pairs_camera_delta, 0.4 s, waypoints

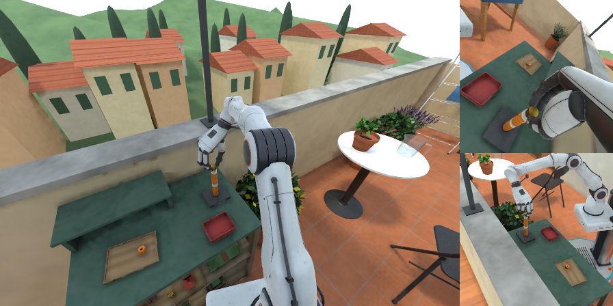R -79 60 830, 0 79 62, -81 36 -46, 19, tips 21 47 176, 33 88 177, 9 87 177, -15 61 79, -31 59 72. Base. Camera 1566, 0 -78 -62

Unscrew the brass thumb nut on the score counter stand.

position x=+0 y=+0 z=+0 rotation rx=+0.0 ry=+1.1 rz=+0.9 grip=+5 thumb thumb_x=+1 thumb_y=-3 thumb_z=+0 index index_x=+0 index_y=+2 index_z=+0 middle middle_x=+0 middle_y=+2 middle_z=+0 ring ring_x=+0 ring_y=+0 ring_z=+0 little little_x=+1 little_y=+0 little_z=+0 | base forward=+0 left=+0 turn_left=+0.0
